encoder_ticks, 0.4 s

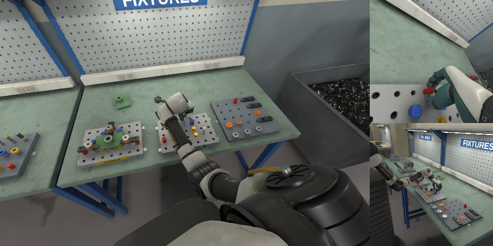R joints 25 1 77 -26 -77 47, 557 -316 910, 0 0 -100, 68 -74 0, 17, tips 15 29 124, 24 62 125, 6 62 125, -10 43 56, -22 42 51. Torso joints 437. Base. Head -30 50. Camera 60 -42 1535, 56 -32 -77, -50 -87 0
2336,2064,2930,1757,1170,2583,17,15,29,124,24,62,125,6,62,125,-10,43,56,-22,42,51,437,0,0,2048,1707,2616

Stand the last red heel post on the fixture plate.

2361,2105,3005,1805,1082,2535,28,15,25,124,24,68,125,6,68,125,-10,41,61,-21,39,57,437,0,0,2048,1708,2616
